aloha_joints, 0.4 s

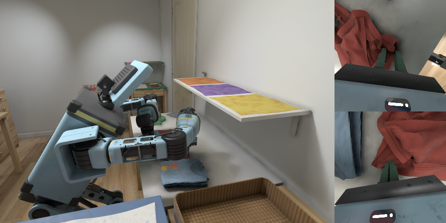R joints 130 16 -94 81 -80 92 -134, 549 -59 20, -10 -3 -99, -32 95 0, 2. L joints 130 12 -91 123 81 -92 18, 383 -10 24, 24 -2 -97, -97 7 -24, 23. Torso joints 274. Base. Camera 234 -948 598, 22 92 -33, 97 -24 -1
[2.271, 0.206, -1.586, 2.152, 1.407, -1.597, 0.306, 0.21, 2.272, 0.288, -1.648, 1.422, -1.401, 1.603, -2.338, 0.02, 0.274, 0.000, 0.000, 0.000]

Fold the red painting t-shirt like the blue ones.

[2.269, 0.187, -1.585, 2.140, 1.406, -1.599, 0.313, 0.21, 2.272, 0.288, -1.648, 1.423, -1.401, 1.603, -2.338, 0.00, 0.274, 0.000, 0.000, 0.000]
